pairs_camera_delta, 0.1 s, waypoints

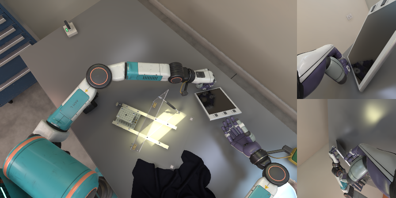R 335 85 752, -53 -85 0, -1 0 100, 47, tips 15 15 122, 22 74 122, 4 80 123, -13 81 119, -28 82 106. L 297 -55 942, 45 40 80, -89 30 35, 0, tips 22 -44 80, 19 -42 116, 6 -36 87, -9 -31 78, -20 -32 71. Camera 886, -8 -36 -93

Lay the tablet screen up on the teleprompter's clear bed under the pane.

R: position x=-2 y=-4 z=-1 rotation rx=+2.0 ry=+0.2 rz=-0.1 grip=+7 thumb thumb_x=+0 thumb_y=+0 thumb_z=+0 index index_x=+0 index_y=+15 index_z=+0 middle middle_x=+0 middle_y=+0 middle_z=+0 ring ring_x=+0 ring_y=+1 ring_z=+0 little little_x=+0 little_y=+0 little_z=+0 | L: position x=+2 y=+7 z=+4 rotation rx=-0.2 ry=+0.0 rz=+0.2 thumb thumb_x=+0 thumb_y=-1 thumb_z=+0 index index_x=+0 index_y=+3 index_z=-1 middle middle_x=+1 middle_y=+0 middle_z=+0 ring ring_x=+0 ring_y=+0 ring_z=+0 little little_x=+0 little_y=+0 little_z=+1
